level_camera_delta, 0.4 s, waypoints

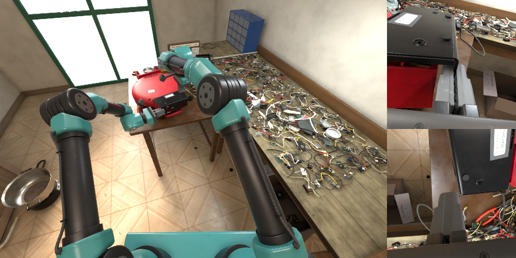R -64 515 743, -6 99 10, -50 -11 86, 0. L -184 633 695, 86 0 51, 51 0 -86, 2. Camera 739, 0 75 66, 100 0 0

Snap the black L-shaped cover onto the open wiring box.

R445537544521499512500 L500508501500500500498
